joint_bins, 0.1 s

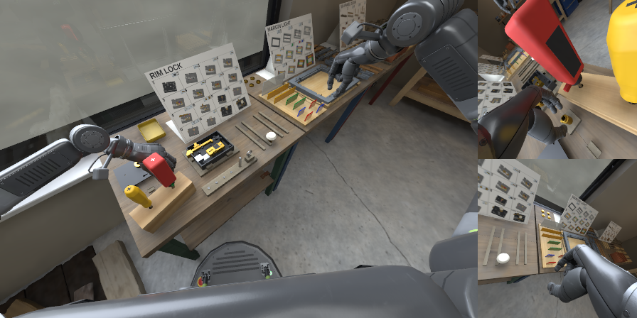R joints 89 63 -61 100 70 -86 33, 529 -345 282, -2 -2 -100, 100 0 -2, 14, tips 15 26 124, 16 67 125, 6 43 74, -10 40 66, -21 39 60. L joints 56 64 -60 107 98 -61 -43, 420 229 63, 0 0 -100, -24 97 0, 31, tips 15 -24 125, 24 -70 126, 6 -70 125, -10 -40 66, -22 -39 59. Torso joints 259. Base. Head -6 51. Camera 101 -8 558, 57 -6 -82, -10 -100 1

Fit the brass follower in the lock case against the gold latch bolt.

128 128 128 128 128 128 128 38 128 128 128 128 128 128 128 128 128 128 128 128 128 128 128 128 127 128 127 131 125 119 83 128 128 128 128 128 128 128 128 128 128 128 128 128 128 128 128 128 128 128 128 128
